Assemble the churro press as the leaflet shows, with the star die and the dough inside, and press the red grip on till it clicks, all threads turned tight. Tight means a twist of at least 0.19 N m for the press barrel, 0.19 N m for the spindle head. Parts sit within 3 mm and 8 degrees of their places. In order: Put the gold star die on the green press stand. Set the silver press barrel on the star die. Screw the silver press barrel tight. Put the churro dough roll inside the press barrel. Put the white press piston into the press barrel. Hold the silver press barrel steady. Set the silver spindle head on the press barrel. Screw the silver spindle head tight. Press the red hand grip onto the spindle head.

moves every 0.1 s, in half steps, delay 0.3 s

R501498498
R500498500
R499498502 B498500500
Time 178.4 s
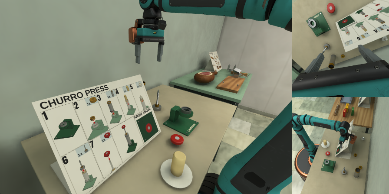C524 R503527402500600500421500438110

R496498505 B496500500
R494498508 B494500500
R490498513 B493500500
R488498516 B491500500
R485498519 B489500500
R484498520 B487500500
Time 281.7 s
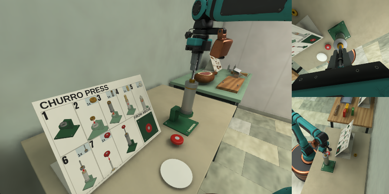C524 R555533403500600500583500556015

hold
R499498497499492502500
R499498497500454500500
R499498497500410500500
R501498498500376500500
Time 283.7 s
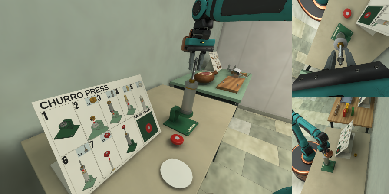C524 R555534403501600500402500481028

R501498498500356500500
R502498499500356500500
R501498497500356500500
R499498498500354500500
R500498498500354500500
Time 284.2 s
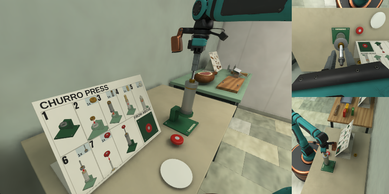C524 R555534403500600500465500406028

R500498498500356500500
R501498498500356500500
R501498498500356500500
R501498499500356500500
R502498499500364500500
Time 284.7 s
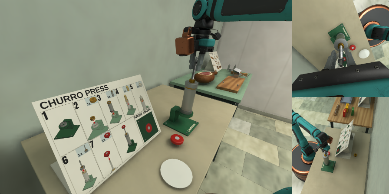C524 R555534403500600501562500421028

R501498497500402500500
R502498498500446500500
hold
R500498498500494498472
hold
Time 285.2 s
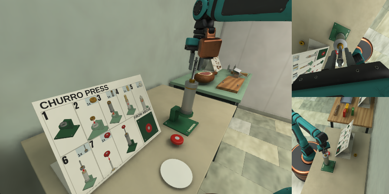C524 R555534403499600500600501502028

hold
hold
R502498498500508500500
R502498498500546500500
R502498498500590500500
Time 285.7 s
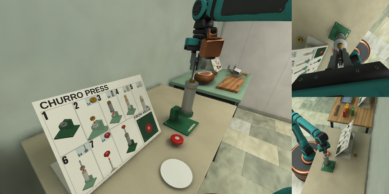C524 R555533403500600500600500505015

R502498498500626500500
R502498500500640500500
R502498499501644502500
R502498499501644502500
R500498500501644501500
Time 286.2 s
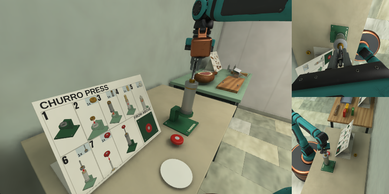C524 R555534403500600500586500448015

R500498500500644500500
R500498500500644500500
R500498502500644500500
R500498502500644500500
R500498502500644500500
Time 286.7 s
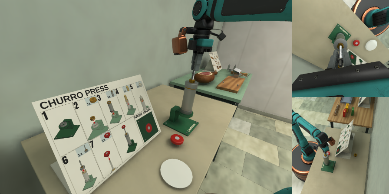C524 R556534403500600500501500400015

R499498503500644500500
R501498504500644500500
R502498504500644500500
R501498506500646500500
R502498505500646500500
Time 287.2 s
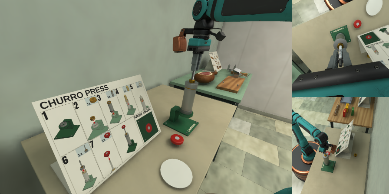C524 R555534402500600499415500447015

R501498504500646500500
R502498504500644500500
R503498503500644500500
R505498504500644500500
R505498503499644498500
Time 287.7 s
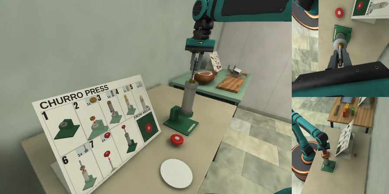C524 R555534402500600500411500545015

R505498504498644499500
R505498503500644500500
R505498504500644500500
R504498502500644500500
R504498501500644500500
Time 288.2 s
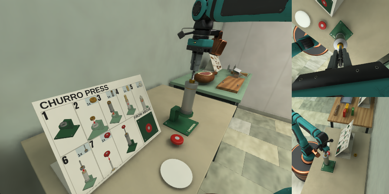C524 R555534403500600500492500600015

R504498501501638502500
R505498501501600502500
hold
R504498501499520502500
hold
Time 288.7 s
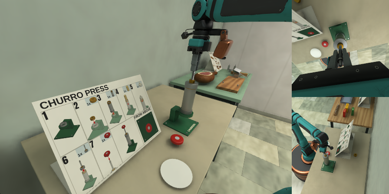C524 R555534403500600500573500568015

hold
hold
R504498501500500500513
hold
R503498499
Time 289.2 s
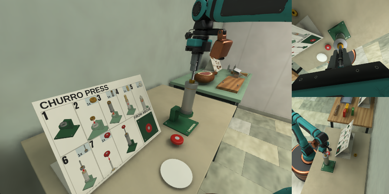C524 R555534403500600500583500556015

hold
R499498497499474502500
R499498497500430500500
R501498498500390500500
R501498498500366500500
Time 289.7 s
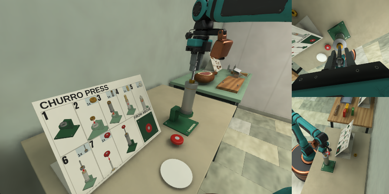C524 R556534403500600500582500558028

R502498499500358500500
R501498497500356500500
R501498498500354500500
R502498496500354500500
R500498498500354500500
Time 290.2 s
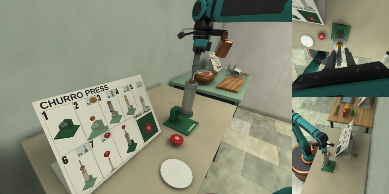C524 R555534403500600500508500600028

R501498498502356501500
R501498498502356501500
R501498499501356501500
R500498497500356500500
R501498497500356500500
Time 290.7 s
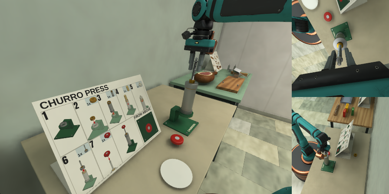C524 R555534403500600500419500558028

R502498498500356500500
R502498498500354500500
R502498498500354500500
R501498498499354502500
R501498498499356502500
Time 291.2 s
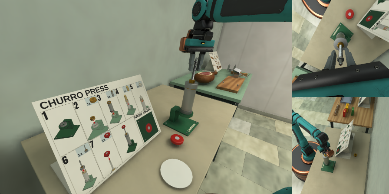C524 R555534403501600500404501471028

R501498499499356501500
R502498499500356500500
R501498497500356500500
R500498498500356500500
R500498498500356500500
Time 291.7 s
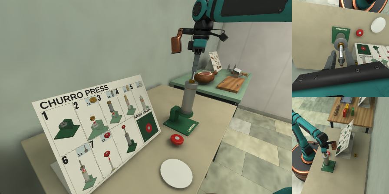C524 R555534403500600500476500403028

R501498498500354500500
R501498498500354500500
R501498498500354500500
R502498499500356500500
R502498499500380500500
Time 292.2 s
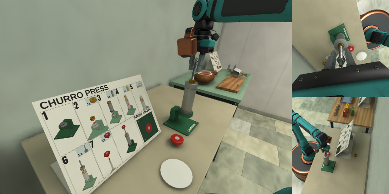C524 R555534403500600500578500437028

R501498498500424500500
R500498498
hold
R500498498500498498472
hold
